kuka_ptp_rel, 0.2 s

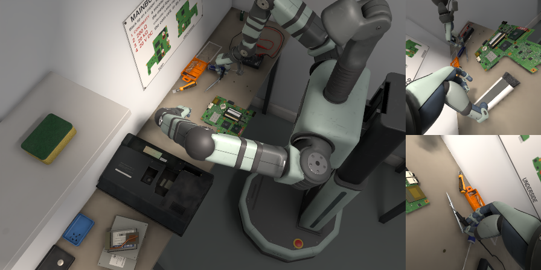R joints 130 2 -13 124 -12 30 -10, 468 -265 808, -1 -5 -100, 100 -1 -1, 5, tips 13 30 105, 20 48 105, 6 47 105, -8 36 47. L joints 111 15 34 81 0 -36 -92, 524 40 827, -1 0 -100, 5 100 0, 39, tips 12 -4 96, 13 -75 97, 5 -37 62, -9 -34 55. Torso joints 672. Base. Camera 181 649 1971, 20 -45 -87, -94 -34 -4

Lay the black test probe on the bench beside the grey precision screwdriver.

R: PTP_REL {A1 -2.32, A2 -2.70, A3 3.03, A4 0.93, A5 2.83, A6 3.37, A7 3.98}
R: GRIP(0.0)
L: GRIP(38.5)
